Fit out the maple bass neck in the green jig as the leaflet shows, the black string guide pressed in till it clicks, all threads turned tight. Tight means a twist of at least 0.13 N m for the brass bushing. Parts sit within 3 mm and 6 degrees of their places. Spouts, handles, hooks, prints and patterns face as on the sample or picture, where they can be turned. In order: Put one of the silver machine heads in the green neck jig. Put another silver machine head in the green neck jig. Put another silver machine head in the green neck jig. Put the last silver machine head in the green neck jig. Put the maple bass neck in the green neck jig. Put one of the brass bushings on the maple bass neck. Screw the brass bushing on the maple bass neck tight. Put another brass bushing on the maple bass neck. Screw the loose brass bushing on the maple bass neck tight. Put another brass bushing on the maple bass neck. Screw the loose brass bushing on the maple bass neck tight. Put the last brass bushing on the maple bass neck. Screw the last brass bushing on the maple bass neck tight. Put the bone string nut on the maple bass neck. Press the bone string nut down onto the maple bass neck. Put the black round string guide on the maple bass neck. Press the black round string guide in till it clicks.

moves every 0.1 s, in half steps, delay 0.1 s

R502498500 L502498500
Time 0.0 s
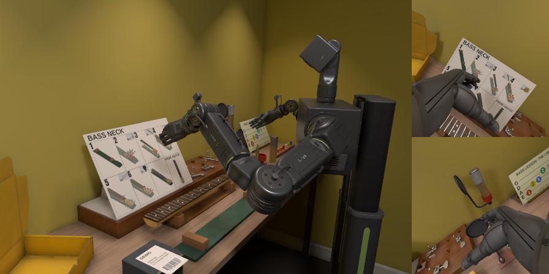C514 R566581665420546461471529591080t513490603i518589604m503590605r489590602l476588586e667592629 L478563523502546589597477510080t513510603i518411604m503411605r489410602l476412586e542577435

R502496500 L502496500
R502488500e500488500 L502488500e500488500
R502476500e500476500 L502476500e500476500
R502460500e500460498 L504460499e502460500
R504446499e500448498 L503446497e502448500
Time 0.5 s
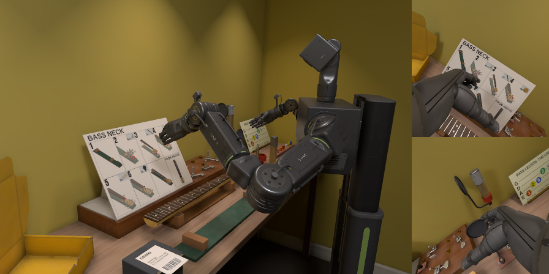C514 R566579665420546461471529591080t513490603i518589604m503590605r489590602l476588586e667590630 L478562523502546589597477510080t513510603i518411604m503411605r489410602l476412586e542575435

R504434499e500438502 L504432499e500438500
R504426499e500434506 L502424500e496434501
R501428498e500436506 L502428500e496436501
R501432498e499440504 L502432500e498438500
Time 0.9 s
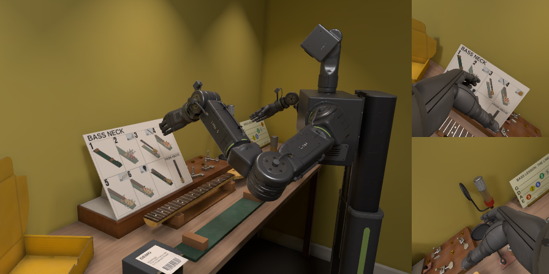C514 R567570665420546461472529591080t513490603i518589604m503590605r489590602l476588586e667582630 L478553523502546589597477510080t513510603i518411604m503411605r489410602l476412586e541567435

R501440498e500442500 L501440498e500442500
R502440500e500442500 L503440497e500442500
R502442500e500442498 L503442497e502444500
R502438500e500440500 L504438499e500440500
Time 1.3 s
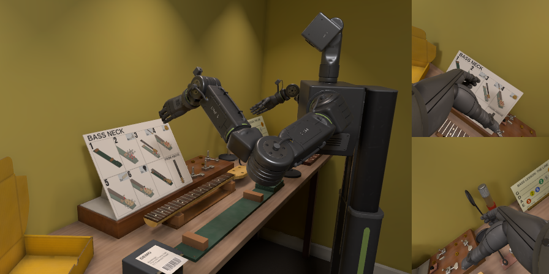C514 R566561665420546461471529591080t513490603i518589604m503590605r489590602l476588586e667573630 L478543523502546589597477510080t513510603i518411604m503411605r489410602l476412586e541558435

R502440500e500440498 L502440500e500440500
R504436499e500438500 L502436500e500438500
R504438499e500440500 L502436500e500438500
R503438497e500440500 L502438500e500440500
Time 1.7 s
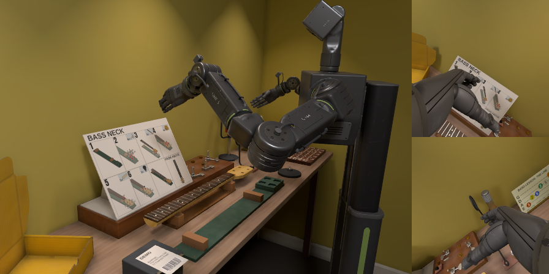C514 R566551665420546461471529591080t513490603i518589604m503590605r489590602l476588586e667563630 L478534523502546589597477510080t513510603i518411604m503411605r489410602l476412586e541549436

R501442498e500442498 L504442499e502442500
R501440498e500440498 L503440497e502440500
R502438500e500438500 L503438497e502438500
R502436500e500438500 L501436498e500438500
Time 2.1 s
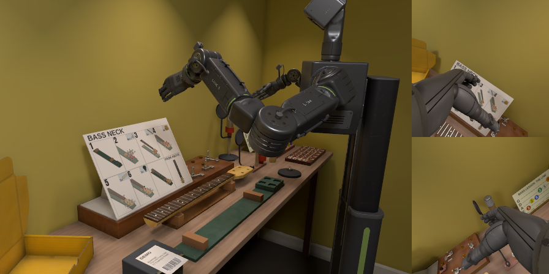C514 R566542665420546461471529591080t513490603i518589604m503590605r489590602l476588586e667554630 L478525523502546589597477510080t513510603i518411604m503411605r489410602l476412586e541539436

R504442499e501438498 L502442500e502440500
R504452499e502444493 L502452500e503444497
R504466499e502458493 L504466499e503460497
Le503476497
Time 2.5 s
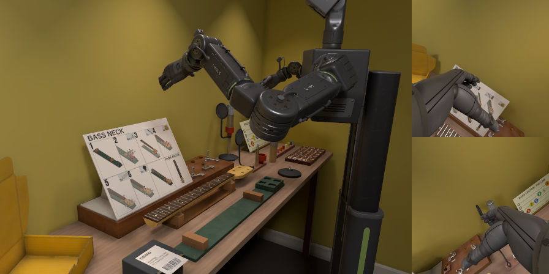C514 R566533665420546461471529591080t513490603i518589604m503590605r489590602l476588586e667545630 L478516523502546589597477510080t513510603i518411604m503411605r489410602l476412586e541530435

hold
hold
L502496500
hold
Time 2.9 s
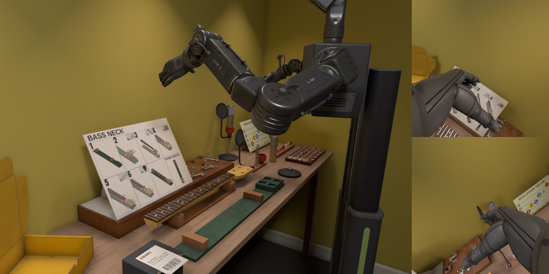C514 R566531665420546461471529591080t513490603i518589604m503590605r489590602l476588586e667542629 L478514523502546589597477510080t513510603i518411604m503411605r489410602l476412586e542527435

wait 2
B502503497
B506511490
B511522479
B517533469
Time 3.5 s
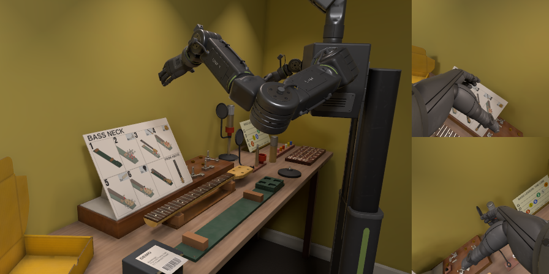C514 R567531665420545461472529592080t513490603i518589604m503590605r489590602l476588586e667542628 L478513524503546589597477509080t513510603i518411604m503411605r489410602l476412586e540527435

B522542461
R493496489 B527549454
B531555448
B533559444
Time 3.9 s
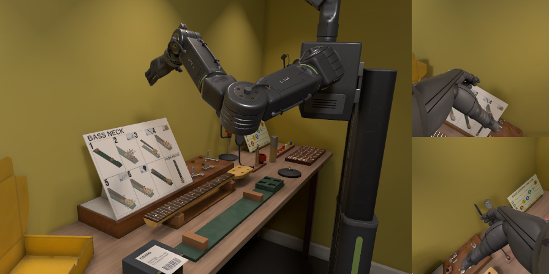C514 R570531657417545469480529594080t513490603i518589604m503590605r489590602l476588586e665542608 L468513523510546588597477500080t513510603i518411604m503411605r489410602l476412586e519527429

B534560443
B534560443
B533558444
B531555447
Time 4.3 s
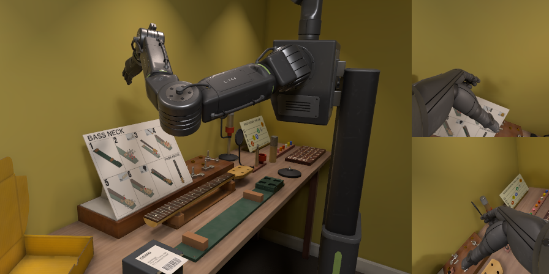C514 R571531640412546484497529596080t513490603i518589604m503590605r489590602l476588586e658542579 L447514527526546585596477483080t513510603i518411604m503411605r489410602l476412586e484527426

B527550453
B523543460
B518533468
B513523477
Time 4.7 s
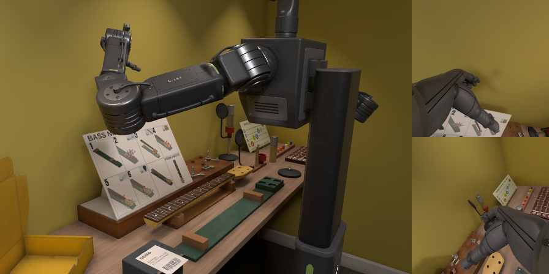C514 R570531628411546495510529595080t513490603i518589604m503590605r489590602l476588586e648542555 L433514532537545581593477471080t513510603i518411604m503411605r489410602l476412586e455527427

B507513488
hold
hold
hold
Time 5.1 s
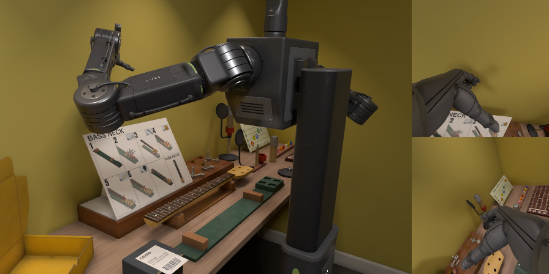C514 R569531624411546500515529595080t513490603i518589604m503590605r489590602l476588586e644542547 L427514535541546579591477466080t513510603i518411604m503411605r489410602l476412586e446527429

hold
hold
hold
hold
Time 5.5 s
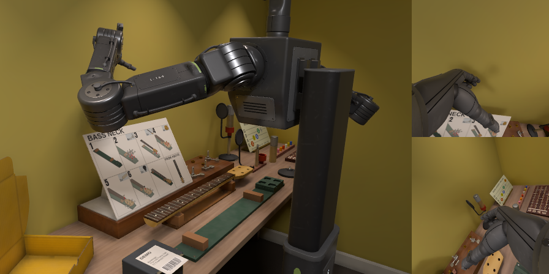C514 R571531624411545500515529595080t513490603i518589604m503590605r489590602l476588586e644542548 L429513536541546579591477466080t513510603i518411604m503411605r489410602l476412586e446527429

hold
hold
hold
Ri499500500m500494500r500499500
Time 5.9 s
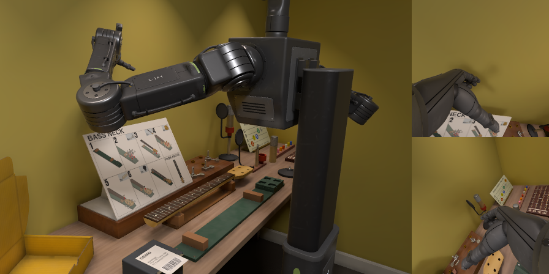C514 R570531624411546500515529595080t513490603i518589604m503590605r489590602l476588586e644542548 L428514535541546579591477466080t513510603i518411604m503411605r489410602l476412586e446527429

Ri497500500m500472495r500483501l501493503 L500500498
Ri496500500m501453477r501456489l503469505
Ri496500500m502457464r502447464l506449488
Rm502476467r502464455l505454464
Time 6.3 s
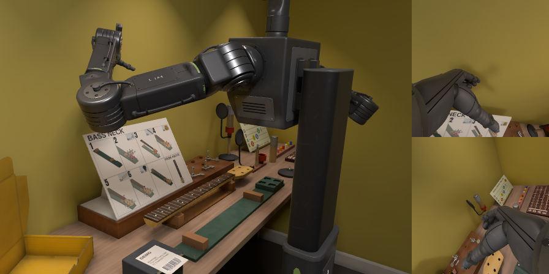C514 R570531624411546500515529595072t513490603i515589604m503560599r490569602l478577590e644542548 L428514536541546579591477466080t513510603i518411604m503411605r489410602l476412586e446527429

Rm501493481r501487469l505478461
Rm500498493l501497476
Rm500500495r500500498l500500494
Rr500500498l500500498
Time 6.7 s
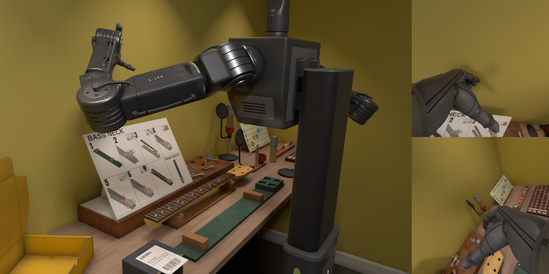C514 R570531624411546500515529595060t513489603i513588604m505537566r491533560l482533553e644542548 L428514536541546579591477466080t513510603i518411604m503411605r489410602l476412586e446527429

R502506500500502498500
R505524503497504495500r500500498
R508552506495510489500r500500498l500500499e492518492
R510586508492516484500e483530484
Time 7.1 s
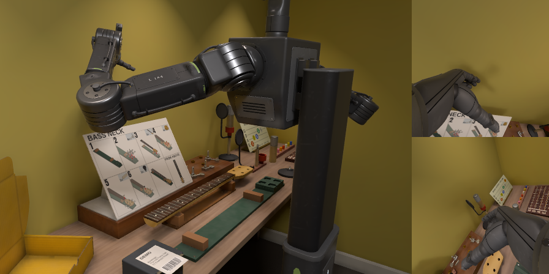C514 R570532624411546500516529594060t513489603i513588604m505537562r491533558l482533551e644542548 L428514536541546579591477466080t513510603i518411604m503411605r489410602l476412586e446527429

R510618508488522478500e476544477
R507646502487526472500r500501499e470550473
R502666493485530467500e465556468
R493676479488530462500e456562464
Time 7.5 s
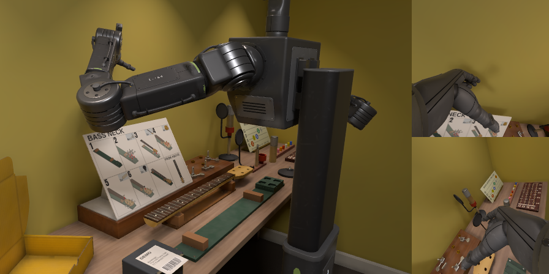C514 R571545626415553505525532591060t513489603i513588604m505537562r491533556l482533550e641548545 L428514536541546579591477466080t513510603i518411604m503411605r489410602l476412586e446527429

R480676464490528459500e448566460
R464666449495526458500
R447646437500522461500
R428620428508518465500e426566455
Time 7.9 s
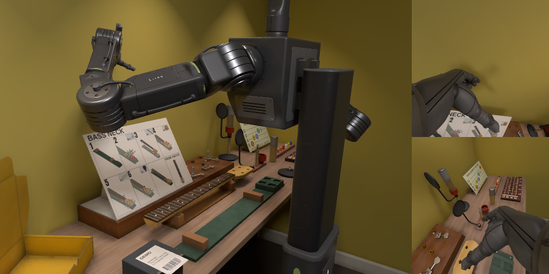C514 R570576623430571514547530583060t513489603i513588604m505537562r492534556l482533550e634557539 L428514536541546579591477466080t513510603i518411604m503411605r489410602l476412586e446527429

R414588423513514470500e425560457
R403558422519512477500e425554459
R402528424523510484500e426548461
R403506430524508490500e431540464
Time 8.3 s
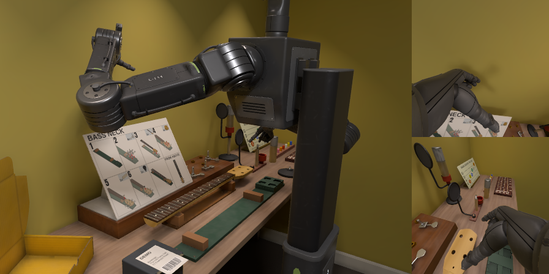C514 R560592614444580522558519579060t513489603i513588604m505537562r492534556l482533550e623567531 L428514535541546579591477466080t513510603i518411604m503411605r489410602l476412586e446527429

R412488438526504495500e438532468
R426478447522504498500e448524474
R442476459519502501500e460518481
R462480473513502503500e474510488
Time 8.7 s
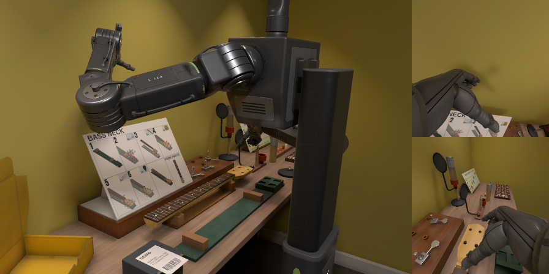C514 R545593603450579535562504578060t513489603i513588604m505537562r492534556l482533550e613573526 L428514535541546579591477466080t513510603i518411604m503411605r489410602l476412586e446527429

R480488485
hold
hold
hold
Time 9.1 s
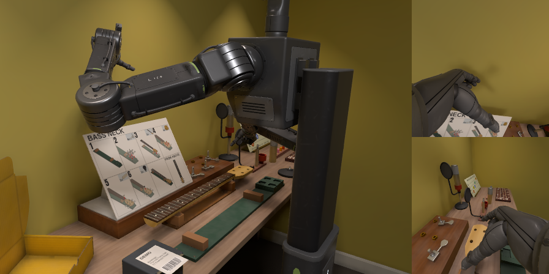C514 R540590600450577540563500578060t513489603i513588604m505537562r492534556l482533550e610574525 L428514535541546579591477466080t513510603i518411604m503411605r489410602l476412586e446527429

hold
hold
hold
R504500499
hold
hold
R504498499
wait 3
R492510502t500502501i500498501
